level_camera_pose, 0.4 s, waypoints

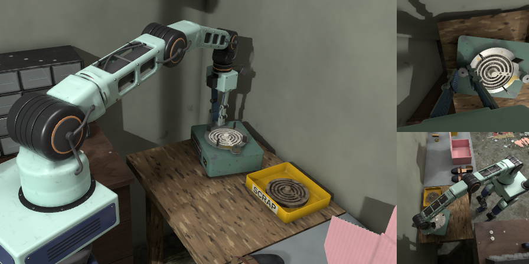R 100 682 1258, -1 100 0, 62 1 -79, 25. Base. Camera 792, 2 51 86, 100 -5 0
R525670565499600500562501421025 B500500500

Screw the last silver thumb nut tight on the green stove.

R525670565499600500473500404021
